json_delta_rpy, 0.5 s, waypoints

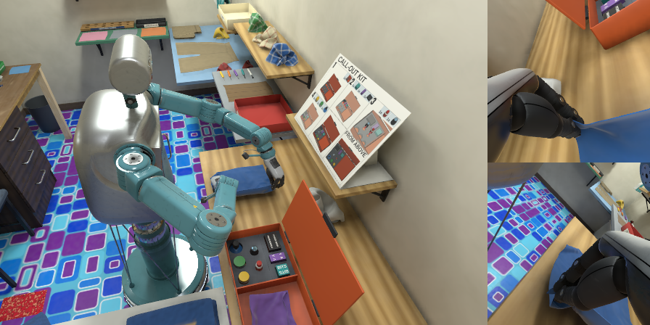R 323 -99 73, 0 13 -99, -4 99 13, 0, tips 13 40 125, 21 46 124, 4 48 126. L 563 -98 71, 0 1 -100, -48 88 1, 0, tips 12 -44 125, 22 -49 125, 2 -47 125. Base. Camera 234 -949 1012, 17 73 -66, 97 -23 0

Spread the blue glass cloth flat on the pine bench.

{"right": {"position": {"x": -0.8, "y": -23.6, "z": -43.6}, "rotation": {"roll": 0.0, "pitch": 0.0, "yaw": -0.5}, "thumb": {"thumb_x": 6.0, "thumb_y": 29.9, "thumb_z": -13.9}, "index": {"index_x": -2.4, "index_y": -16.7, "index_z": -8.8}, "middle": {"middle_x": 0.6, "middle_y": -10.4, "middle_z": -5.8}}, "left": {"position": {"x": -0.2, "y": -23.4, "z": -43.5}, "rotation": {"roll": 0.0, "pitch": -0.3, "yaw": 1.0}, "thumb": {"thumb_x": 6.6, "thumb_y": -31.4, "thumb_z": -14.7}, "index": {"index_x": -4.1, "index_y": 21.3, "index_z": -10.2}, "middle": {"middle_x": 2.6, "middle_y": 9.5, "middle_z": -5.1}}, "base": {"forward": 0.0, "left": -0.1, "turn_left": 0.0}}
